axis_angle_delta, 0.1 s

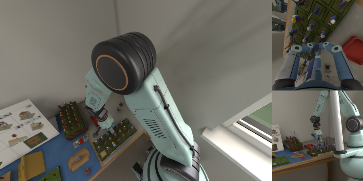R 330 127 70, -12 -7 -99, 99 -4 -12, 5, tips 0 -13 147, 9 5 146, -8 5 146. Base. Head -41 46. Camera 34 157 698, 53 -46 -72, -65 -76 0

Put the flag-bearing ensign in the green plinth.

position: 0.0 0.0 0.0; gripper: 0.0; thumb: 0.0 0.7 -0.3; index: -0.1 -0.4 -0.1; middle: 0.3 -0.5 -0.2
base: 0.0 0.0 0.0
